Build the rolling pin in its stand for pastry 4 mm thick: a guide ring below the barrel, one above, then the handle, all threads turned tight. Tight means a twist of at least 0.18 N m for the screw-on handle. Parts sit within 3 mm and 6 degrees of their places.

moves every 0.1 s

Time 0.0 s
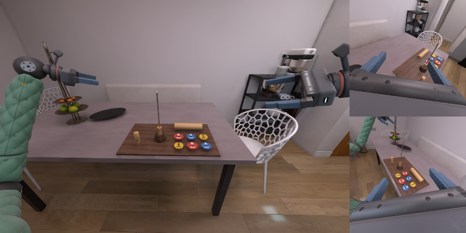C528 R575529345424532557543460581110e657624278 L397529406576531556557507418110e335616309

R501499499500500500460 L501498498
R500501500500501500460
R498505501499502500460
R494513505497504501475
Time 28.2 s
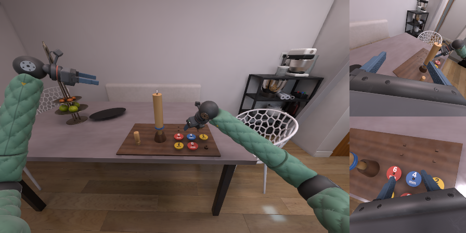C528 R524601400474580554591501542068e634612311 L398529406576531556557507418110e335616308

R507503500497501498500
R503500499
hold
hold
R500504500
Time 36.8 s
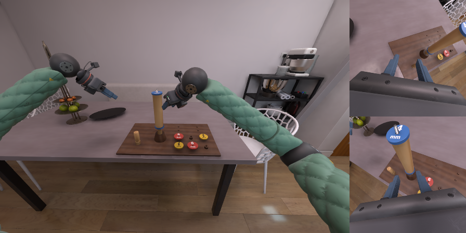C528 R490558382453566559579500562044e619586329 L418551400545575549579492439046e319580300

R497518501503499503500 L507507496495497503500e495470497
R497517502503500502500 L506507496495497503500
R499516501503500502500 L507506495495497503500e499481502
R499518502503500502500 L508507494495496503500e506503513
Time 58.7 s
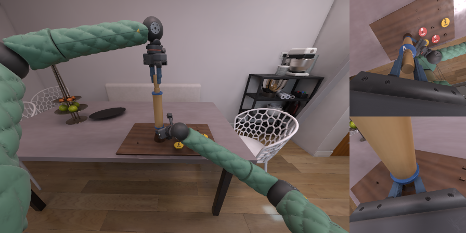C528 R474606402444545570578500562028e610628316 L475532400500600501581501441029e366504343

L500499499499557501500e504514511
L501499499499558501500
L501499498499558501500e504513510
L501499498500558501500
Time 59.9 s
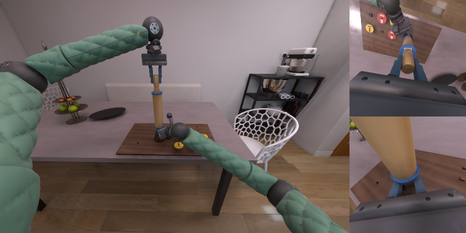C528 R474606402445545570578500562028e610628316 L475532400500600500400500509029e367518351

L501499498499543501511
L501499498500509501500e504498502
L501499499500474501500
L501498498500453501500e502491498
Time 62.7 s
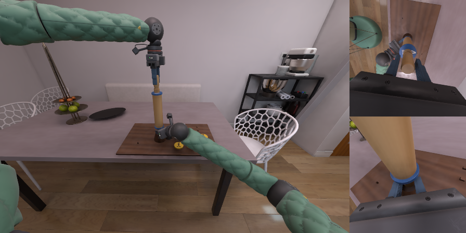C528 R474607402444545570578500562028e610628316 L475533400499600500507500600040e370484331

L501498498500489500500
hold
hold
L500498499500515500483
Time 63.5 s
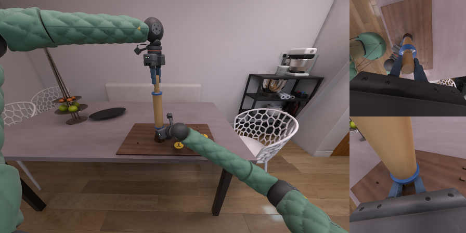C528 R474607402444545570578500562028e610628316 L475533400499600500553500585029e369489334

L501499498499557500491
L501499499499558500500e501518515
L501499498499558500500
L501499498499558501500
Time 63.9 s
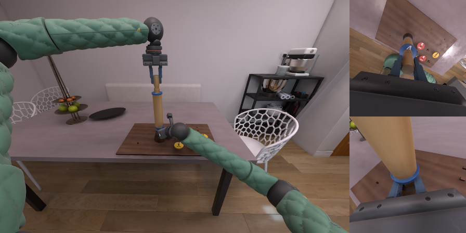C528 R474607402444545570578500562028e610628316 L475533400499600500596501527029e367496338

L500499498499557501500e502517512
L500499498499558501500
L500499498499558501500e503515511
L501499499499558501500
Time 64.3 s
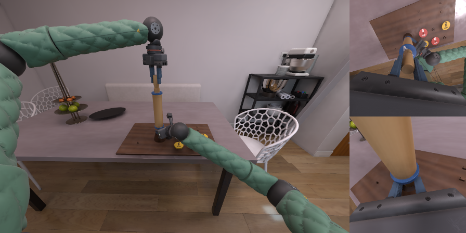C528 R474606402444545570578500562028e610628316 L475532400500600501585501447029e366502342

L501499498499558501500e504513511
L501499498499558501500
L500499498499559501500
L500499499499557501500e504514510
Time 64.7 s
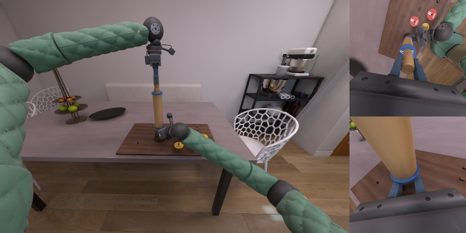C528 R474606402444545570578500562028e610628316 L475533400499600500506501400029e367508345

L500499499499556500500
L501499498499558501500e504512509
L501499498499558501500
L501499498499559501500e505513510
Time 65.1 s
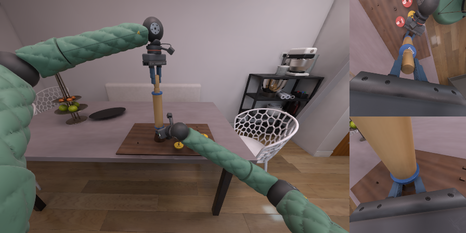C528 R474606402444545570578500562028e610628316 L475533400499600501431500427029e367512348

L501499498499558501500
L500499498499558501500e504513509
L500499498499558501500
L501499498499557501500e505511508
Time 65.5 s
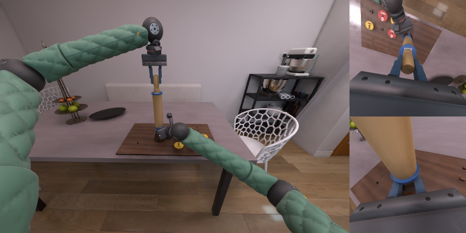C528 R474607402445545570578500562028e610628316 L475533400500600501400500503029e367517350

L501499498499557501500e506508507
L501499498499550501500e504498502
L500499499499537501511
L500499498499504501500e504496501
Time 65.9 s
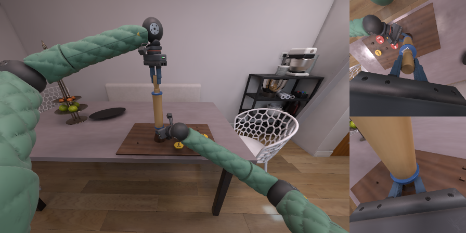C528 R474607402444545570578500562028e610628316 L475533400500600501425500566029e367518350

L501499499500472501500
L501497498501452501500e503491498
L501498498501445500500
L501498499501444500500e502490497
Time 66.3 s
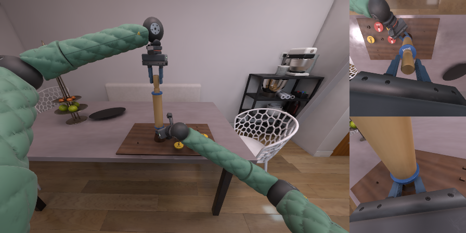C528 R474606402444545570578500562028e610628316 L475533400499600501401499516040e367514348

L500499499500442500500
L501497498501442500500e502490497
L501498498501442500500
L501498499501443500500e503490497
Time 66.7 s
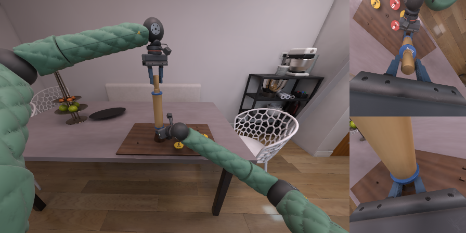C528 R474607402444545570578500562028e610628316 L475533400499600500423499437040e367509346

L500499499501443500500
L501498498501443500500e502490496
L501498498501444500500
L501498499501442500500e503488495
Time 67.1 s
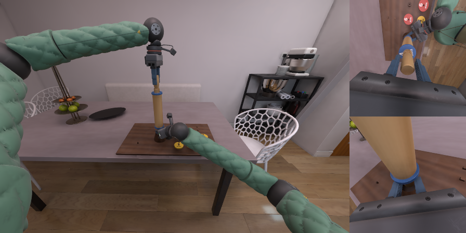C528 R474606402444545570578500562028e610628316 L475533400499600500494500400040e367504343

L501498499501442500500
L501497498501443500500e503488495
L501498499501442500500
L501498499501443500500e505487495
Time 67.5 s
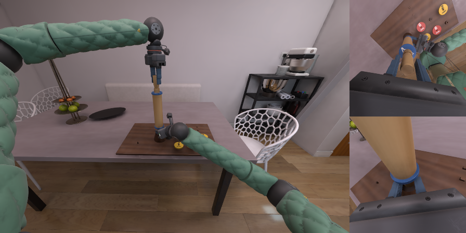C528 R474606402444545570578500562028e610628316 L475533400499600500562501421040e367498340

L501499498501442500500
L501498498501442500500e505486494
L500498498501441500500
L500498499501441500500e507484494
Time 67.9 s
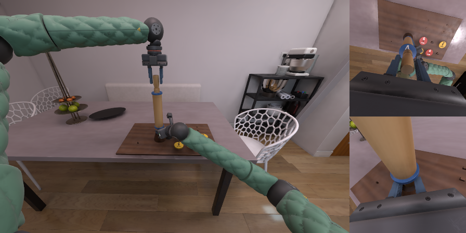C528 R474606402444545570578500562028e610628316 L475533400499600500600501504040e368492336

L501498499501442500500
L501498499501442500500e509483494
L501499498501444500500
L501498498501446500500e506498502
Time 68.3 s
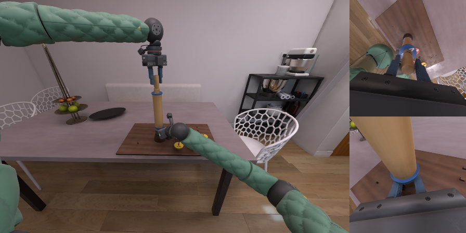C528 R474607402444545570578500562028e610628316 L475533400499600500565500576040e370484331

L501498498500456500483
L500499499500491500500
L501498499500526500500
L501499498499548500500
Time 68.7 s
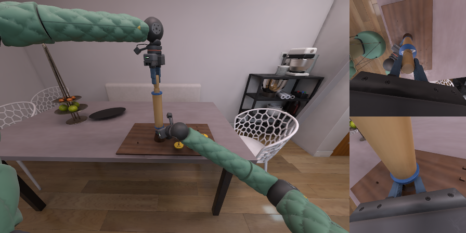C528 R474606402444545570578500562028e610628316 L475532400499600500542500591029e369486333

L501499499499555500500e500519516
L500499498499557500500
L500499498499557500491e500518514
L500499498499559500500
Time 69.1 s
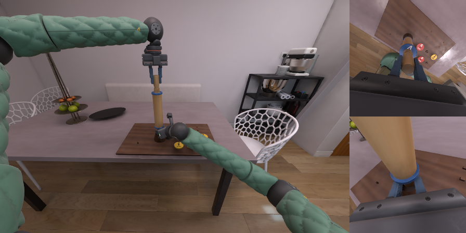C528 R474606402444545570578500562028e610628316 L475533400499600500597500525029e367494337

L501499498499558501500e502517514
L501499498499558501500
L501499498499557501500e502516512
L500499499499558501500
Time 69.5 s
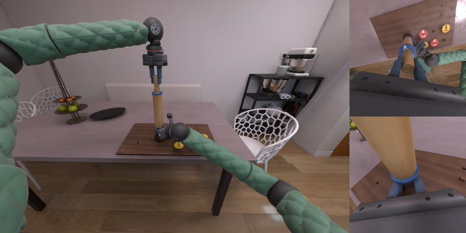C528 R474606402444545570578500562028e610628316 L475533400499600501583501444029e367500341

L500499499499557501500e504514512
L501499499499559501500
L501499498499558501500e504514511
L501499498499557501500
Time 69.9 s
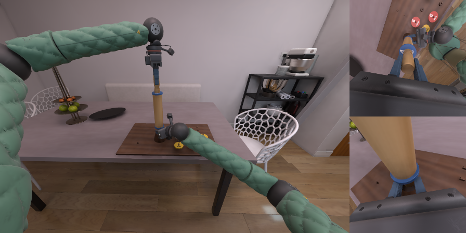C528 R474607402444545570578501562028e610628316 L475533400499600500524500403029e367506344

L500499498499558501500e504514510
L500499498499558500500
L501499498499557500500e504513510
L501499498499558501500
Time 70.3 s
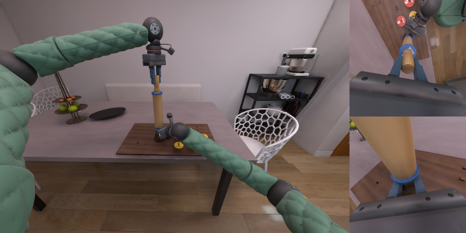C528 R474606402445545570578500562028e610628316 L475533400499600501436500423029e367511346

L501499498499557501500e505513510
L501499498499558501500
L501499498499557501500e505512509
L501499498499557501500
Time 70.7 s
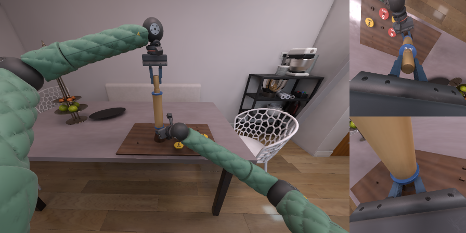C528 R474607402445545570578500562028e610628316 L475533400499600501400499496029e367516349

L500499498499557501500e505512508
L500499499499553501500
L501499499499548501500
L501499498499530501500e505506506
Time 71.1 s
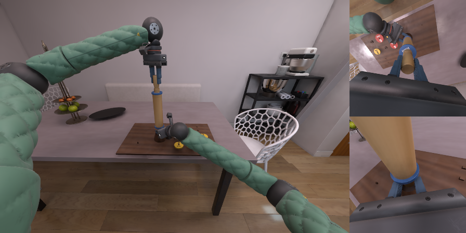C528 R474606402445545570579500561029e610628316 L475533400500600500419500558029e368520351

L501499498500513501500
hold
hold
R500498498500499500522 L501499499500501501518
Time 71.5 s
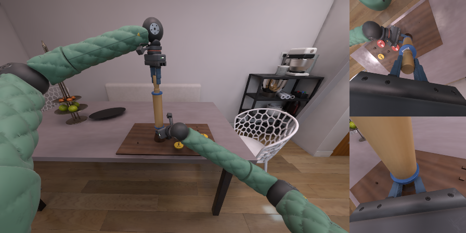C528 R474606402445545570579500562028e610628316 L475533400499600500431499572029e368519351

hold
hold
hold
hold
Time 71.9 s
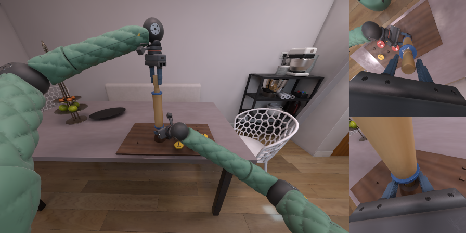C528 R474606402445545570578500562050e610628316 L475533400499600500431499573047e368519351

hold
L501497499
R503497496 L501493499
R507493491 L501487498
R513488484 L501475498
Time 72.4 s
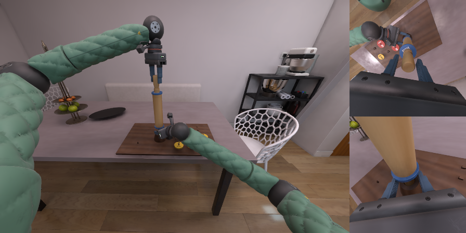C528 R475605400445545570578500562050e611628315 L475531400499600500431499573047e369518351

R518483477 L500466496e507481497
R523476471 L498463485e501474489
R524470469 L495466472e495480487
R521470473 L493477465e491492490
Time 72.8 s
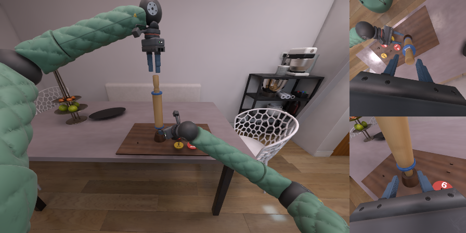C528 R483596390445545570578500562050e620625312 L474517395499600500432499573047e368509347

R516472478 L492488465e489499492
R511481486 L494496473
R508487491 L497497482
R504493495 L500497491
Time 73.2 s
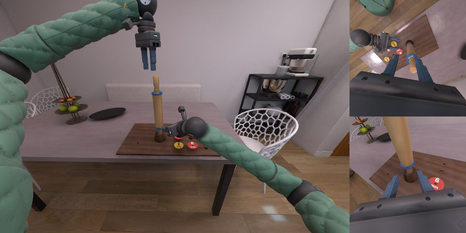C528 R488589384445545570578500562050e625621312 L471515384499600500431499573047e364509344

R502496497
hold
hold
hold
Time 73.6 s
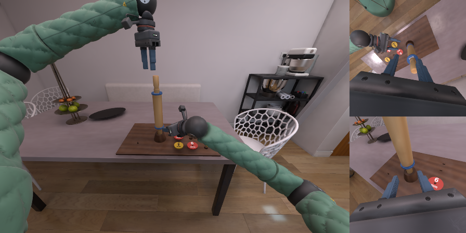C528 R489588383445545570578500562050e625621312 L471514383498600500431499573047e364509344

hold
hold
hold
hold
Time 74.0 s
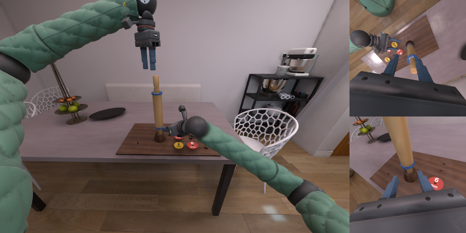C528 R489588383445545570578500562050e625621312 L471514383498600500431499573047e364509344

done
